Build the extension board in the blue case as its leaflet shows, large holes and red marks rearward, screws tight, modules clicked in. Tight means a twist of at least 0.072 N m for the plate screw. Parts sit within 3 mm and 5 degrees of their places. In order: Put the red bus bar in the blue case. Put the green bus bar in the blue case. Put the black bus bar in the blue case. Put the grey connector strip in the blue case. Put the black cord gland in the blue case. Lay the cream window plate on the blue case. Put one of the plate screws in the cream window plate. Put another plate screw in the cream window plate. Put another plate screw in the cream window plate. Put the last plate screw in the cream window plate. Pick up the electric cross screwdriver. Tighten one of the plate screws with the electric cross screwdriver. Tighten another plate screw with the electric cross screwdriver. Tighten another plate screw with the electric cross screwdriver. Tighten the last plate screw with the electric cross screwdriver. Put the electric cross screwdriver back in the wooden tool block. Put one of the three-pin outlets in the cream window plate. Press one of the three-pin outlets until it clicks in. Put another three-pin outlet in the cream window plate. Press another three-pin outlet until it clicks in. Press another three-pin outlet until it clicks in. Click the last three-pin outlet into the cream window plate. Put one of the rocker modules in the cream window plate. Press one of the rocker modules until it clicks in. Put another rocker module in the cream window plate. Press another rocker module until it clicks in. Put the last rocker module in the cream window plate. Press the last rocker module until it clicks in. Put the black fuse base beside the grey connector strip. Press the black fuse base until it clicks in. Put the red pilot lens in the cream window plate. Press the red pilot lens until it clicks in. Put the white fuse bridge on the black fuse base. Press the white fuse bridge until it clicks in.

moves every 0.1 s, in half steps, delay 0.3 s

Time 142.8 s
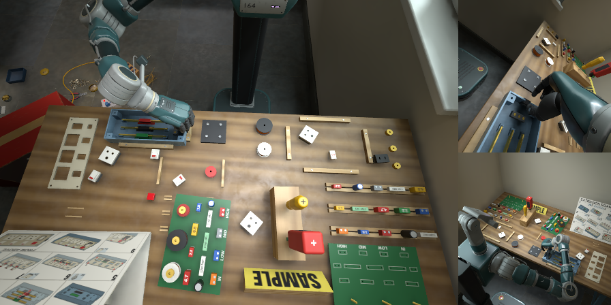C571 R465652331502600497600497493010t515529624i515564625m507544574r490540566l478539560e405620402

Rt500468497i501529496
hold
hold
hold
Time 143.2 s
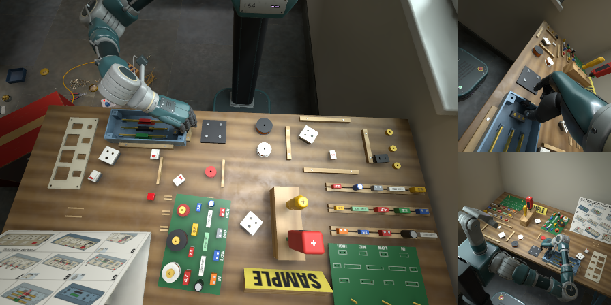C571 R465652331502600497600497493053t515502626i514595627m507544574r490540566l478539560e405620402

hold
R486500498500506500500t500501500i499499500
R463500494500512500500t500507501i500494500
R434500489500520500500t500512501i500490500
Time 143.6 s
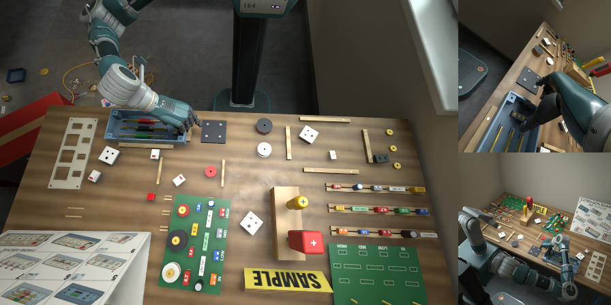C571 R465652331502600497600497493070t515488623i515601625m507544574r490540566l478539560e405620402

R413500484500526500500t500514500
R401500481503530501500t500512495i500491491e478454536
R396500481503532501500t500512488i500489484e482458531
R393502481501534502500t501512483i501489483e487464527
